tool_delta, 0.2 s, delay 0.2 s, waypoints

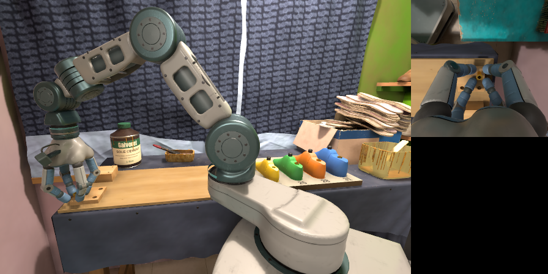R -358 284 464, 0 100 -1, -81 0 58, 26, tips 0 -22 158, 23 0 158, 0 23 157, -22 0 157. Base. Camera 324, 0 25 97, 100 -1 0

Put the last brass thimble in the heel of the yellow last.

R500500500500498500494t500506500i495500500m500496500r505500500 B501500500
